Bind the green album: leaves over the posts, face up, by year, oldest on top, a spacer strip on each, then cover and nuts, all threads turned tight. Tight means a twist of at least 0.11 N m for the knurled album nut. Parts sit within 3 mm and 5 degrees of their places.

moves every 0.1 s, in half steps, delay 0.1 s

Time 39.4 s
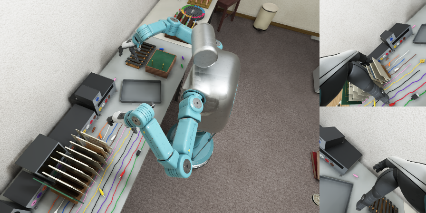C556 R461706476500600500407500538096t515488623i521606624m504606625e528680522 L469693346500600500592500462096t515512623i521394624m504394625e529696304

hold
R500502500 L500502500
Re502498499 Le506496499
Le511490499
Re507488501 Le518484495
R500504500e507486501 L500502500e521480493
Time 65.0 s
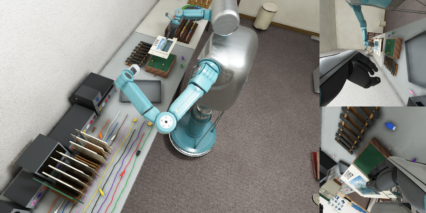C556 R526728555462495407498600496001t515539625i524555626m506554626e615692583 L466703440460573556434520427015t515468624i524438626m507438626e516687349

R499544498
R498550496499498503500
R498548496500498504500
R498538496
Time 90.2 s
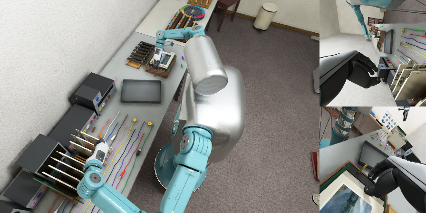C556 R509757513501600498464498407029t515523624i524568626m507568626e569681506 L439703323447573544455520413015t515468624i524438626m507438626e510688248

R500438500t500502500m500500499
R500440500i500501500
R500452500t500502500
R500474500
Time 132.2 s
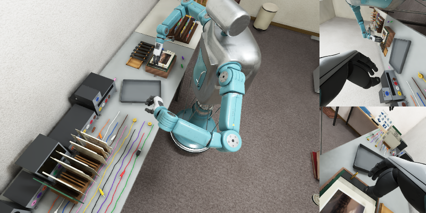C556 R509745513501600498459498409029t515524625i524568626m506568625e561680590 L495703381438573528480520404015t515468624i524438625m506438625e583689329

Rt500501500
R500500500
hold
R500498500t500503500i500498500m500498500 L498502501
R499490498500502500500t500503499i500500501m500499500 L490508499498500496500
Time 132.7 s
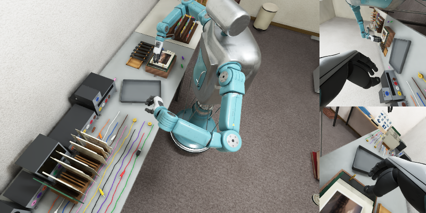C556 R509743513501600498460498409028t515525625i524568625m506568625e561680590 L495703381438573528480520404015t515468624i524438625m506438625e583689329

R496482497499504498500t500507499i500498500m500497500 L480518497493500492500
R492472493497510495500t499500500i500501500m500501500 L464534492488498486500
R489462488493516492500t500503499i500498499m500498499 L449550489485496481500
R484456484490524490500t500498500i500498500m500499500 L434564488481496474500
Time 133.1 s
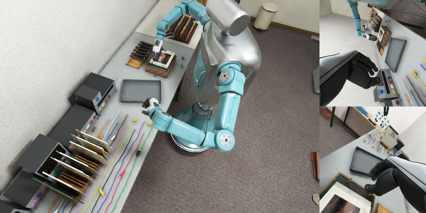C556 R508738512504600496455498411022t515529624i524567625m506567625e561679590 L489709380443579523482516403015t515468624i524438625m506438625e577692331

R482456480488528486500t500502500i500499500 L425572488478496471500
R480456479487532484500t500505499i500498499m500497499 L429566491479496473500
R480458479487532484500t501509498i499496499m500496499 L441558491480498476500
R480458479485532485500t500497501i500500501m500500501 L458542493484498484500
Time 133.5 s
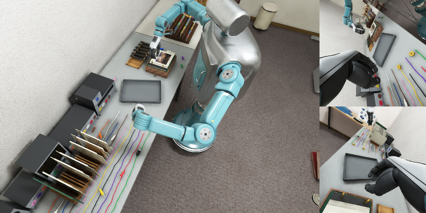C556 R504729507512598486436496423017t515532623i524565625m506564624e559678589 L475724377460591510487505401015t515468624i524438625m506439625e558695341

R480458479485534485500i500501501m500502501e485488494 L472526495490498490500
R480458479487534484500 L486512496
R480458476487532484500
R480458476487532484500t500499500
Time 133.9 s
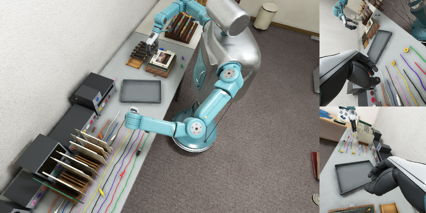C556 R500719502518594472419498441021t515529625i524565625m506565625e556676588 L470729376466594504487500401015t515468624i524438625m506439625e549694347

R481458478488534486500
R481458478488534486500
R481458478485532485500
R480458479485532485500
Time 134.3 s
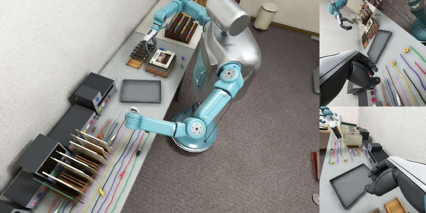C556 R496710497519589459407503462022t515528625i524565625m506566625e552675586 L470729376466594504488500401015t515468624i524438625m506439625e549694347

R482460480487534484500
R481458478487534484500
R483458477487532484500
R481460478485532485500
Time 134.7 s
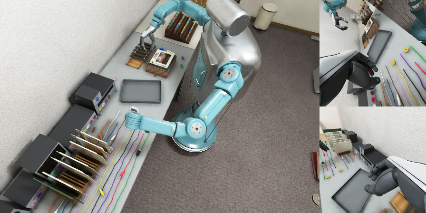C556 R492701492518582446402511485022t515528625i524565625m506566625e547674583 L470729376466594504488500401015t515468624i524438625m506439625e549694347

R481460478485534485500
R483458477487534484500
R483460477487532484500
R484464479488528486500
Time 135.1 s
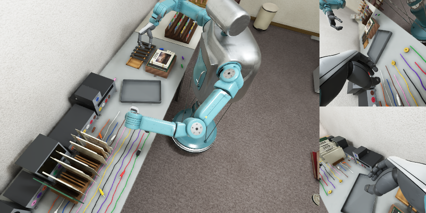C556 R488692487512574434403522507022t515528625i524565625m506566625e541672579 L470729376466594504488500401015t515468624i524438625m506439625e549694347

R487470484490524490500e478484480
R492478489493518492500e487482489
R495486491495512496500e491490491
hold
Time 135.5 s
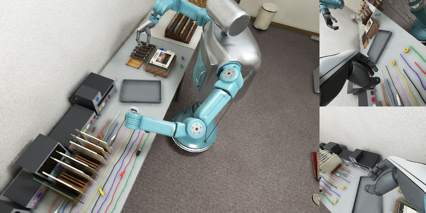C556 R485686483506569428407530521022t515528625i524565625m506566625e537669576 L470728375466594504488500401015t515468624i524438625m506439625e549694347

R497498499499502498500
R498498501
hold
B500501499
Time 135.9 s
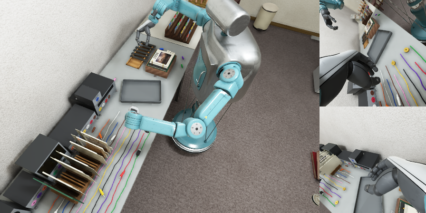C556 R485685483506568427408531522022t515528625i524565625m506566625e536669575 L470729376466594504488500401015t515468624i524438625m506439625e549694347

B502506496
B506516491
B510528484
B514538477
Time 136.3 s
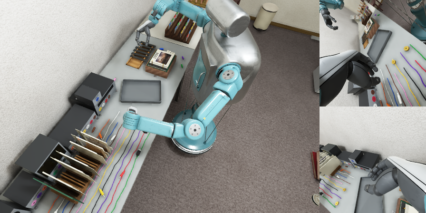C556 R484685481504568427408531524022t515528625i524565625m506566625e537669573 L467728374466594505486500401015t515468624i524438625m506439625e546694345

B517546472
B519553469
B521557466
B522559465
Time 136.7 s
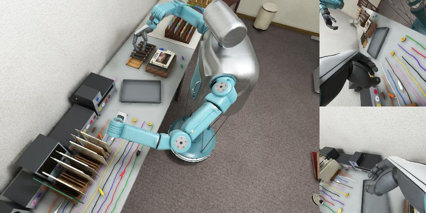C556 R480685470498568427410531532022t515528625i524565625m506566625e540669558 L453728365467594508477500403015t515468624i524438625m506439625e531694330

B522558465
B521555467
B519550470
B516543474
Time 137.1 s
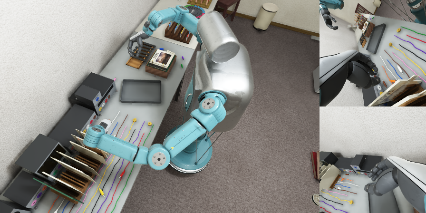C556 R472685457490569428414531541022t515528625i524565625m506566625e542669538 L435729355468594512467500406015t515468624i524438625m506439625e508694313

B513534479
B509524485
B505513492
hold
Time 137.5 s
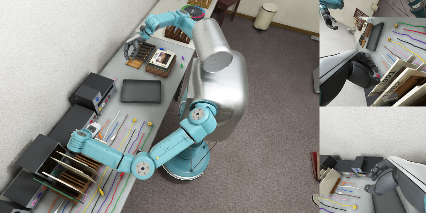C556 R468685451486569429417531546022t515528625i524565625m506566625e542669526 L424729352469594514461500408015t515468624i524438625m506439625e493694304

hold
hold
hold
hold
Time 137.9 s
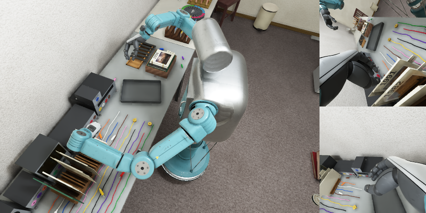C556 R468685451486568429417531546022t515528625i524565625m506566625e542669526 L424728352468594513461500408015t515468624i524438625m506439625e492694303

hold
hold
L502510499
L504522498
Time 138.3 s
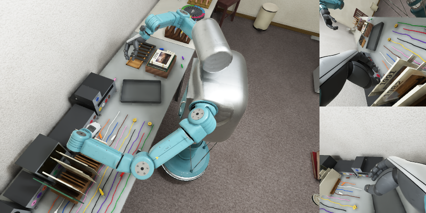C556 R468685451486568429417531546022t515528625i524565625m506566625e542669526 L424729352468594513461500408015t515468624i524438625m506439625e492694303

L505532497
L505538497
L504536498
L502530499
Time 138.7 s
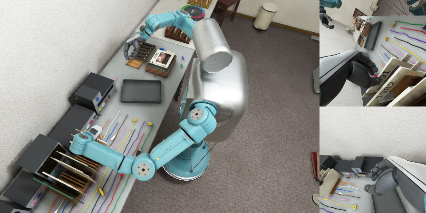C556 R468685451486568429417531546022t515528625i524565625m506566625e542669526 L425736351468594513461500408015t515468624i524438625m506439625e494697303

L500522500
L500516500
L500510500
hold
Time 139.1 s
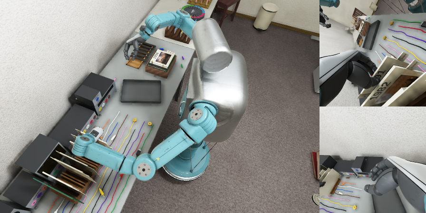C556 R468685451486568429417531546022t515528625i524565625m506566625e542669526 L425740351468594514461500408015t515468624i524438625m506439625e495699303

L500500500
Lt500499500i500502500m500502500
Lt500497500i500505500m500504500
hold
Lt500497500i500505500m500504500
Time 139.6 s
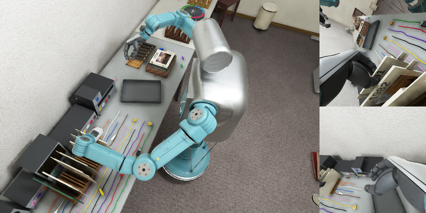C556 R468685451486568429417531546022t515528625i524565625m506566625e542669526 L425740351468594513461500408011t515467624i524441625m506441625e495699303

Lt500497500i500505500m500504500
Li500505500m500504500
Lt500497500i500505500m500504500
Lt500501500i500501499m500504500
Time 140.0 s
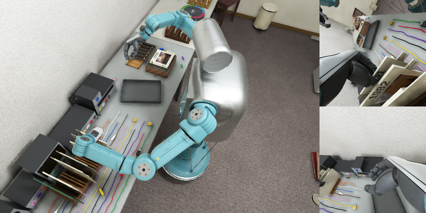C556 R468685451486568429417531546022t515528625i524565625m506566625e542669526 L425740351468594513461500408004t515464624i524446626m506445625e495699303

Lt500497499i499502499m500501499
Lt501490497i499504498m500503498
Lt502483494i498507497m500505496
Lt502483494i498508497
Lm499507497
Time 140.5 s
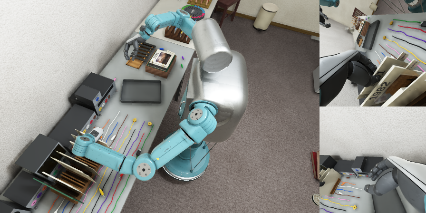C556 R468685451486568429417531546022t515528625i524565625m506566625e542669526 L425740351468594513461500408001t516463624i524447625m507447624e495699303

hold
Lt501485495
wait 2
L500486500
L500470500
L500448500
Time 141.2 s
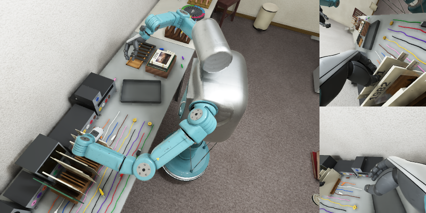C556 R468685451486568429417531546022t515528625i524565625m506566625e542669526 L426739351468594513461500408001t515462624i523447625m506447625e495699303

L500428500
L500406500
L500394500
L500388500
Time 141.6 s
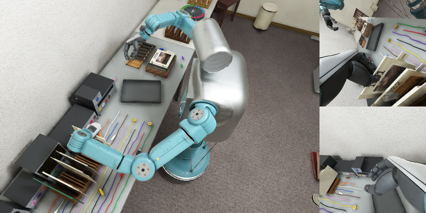C556 R468685451486568429417531546022t515528625i524565625m506566625e542669526 L425725351468594513461500408001t515462624i523447625m506447625e493693302

L501390502
L502398508499498498500e480450509
L503410514499492494500e482454512
L509430525499486489500e485466515
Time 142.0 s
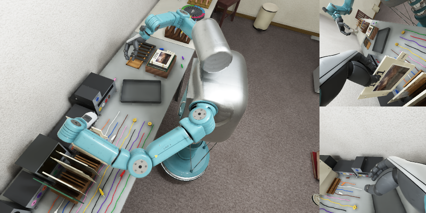C556 R468685451486568429417531546022t515528625i524565625m506566625e542669526 L426702352469594513462500408001t515462624i523447625m506447625e488684303

L514450538500480487500
L517472548500472484500
L518488554501468481500
L520500558500468479500
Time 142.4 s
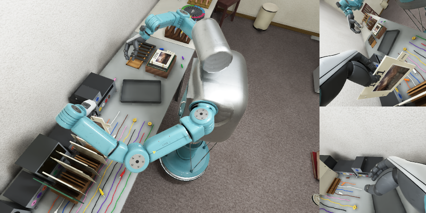C556 R468685451486568429417531546022t515528625i524565625m506566625e542669526 L429690359476597508476502403001t515462624i523447625m506447625e486679306

L522502557500466479500
L522502557500466479500
L522502557499466478500
L519504556499466478500
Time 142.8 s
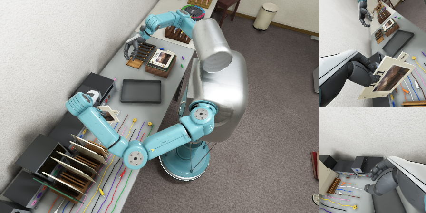C556 R468685451486569429417531546022t515528625i524565625m506566625e542669526 L434690371490599504501504400001t515462624i523447625m506447625e484680310

L519502556500466479500
L521502555500468479500
L522502557500468479500
L521504555500466479500
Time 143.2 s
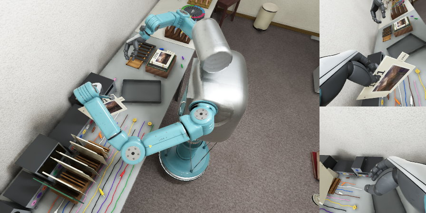C556 R468685451486569429417531546022t515528625i524565625m506566625e542669526 L438691383505600502526501403001t515462624i523447625m506447625e482680315

L521504555500466479500
L521502555502466478500e491496525
L521504555500466479500
L521504555500466479500
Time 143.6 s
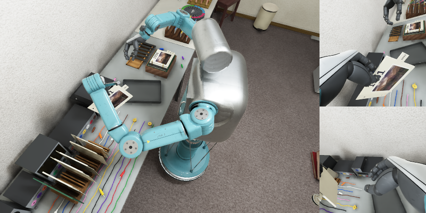C556 R468685451486569429417531546022t515528625i524565625m506566625e542669526 L444692395519598505548495413001t515462624i523447625m506447625e480681321

L521504555499466478500
L522504554499466478500
L522504554500466479500
L522502554500466479500
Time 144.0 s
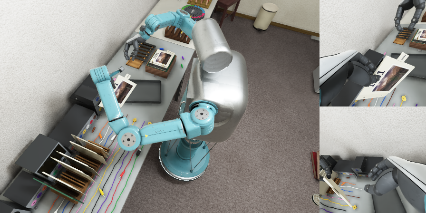C556 R468685451486569429417531546022t515528625i524565625m506566625e542669526 L449693407533594511567485427001t515462624i523447625m506447625e478680328

L520504553500468479500
L519504547499470482500
L516502539500474484500
L513500527501482488500
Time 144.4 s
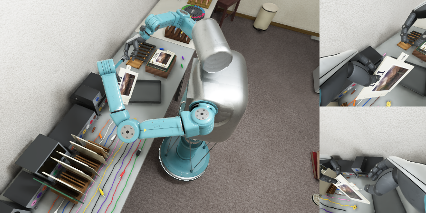C556 R468685451486569429417531546022t515528625i524565625m506566625e542669526 L453693418542588520579474445001t515462624i523447625m506447625e477680336

L508502519501488493500
L503500510
hold
hold
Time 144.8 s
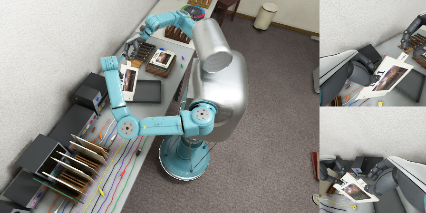C556 R468685451486568429417531546022t515528625i524565625m506566625e542669526 L455694423546586524583469453001t515462624i523447625m506447625e477680339

hold
R503510496498500501500 L500500500499500498500
R505520493497502499500
R509534486496502500500
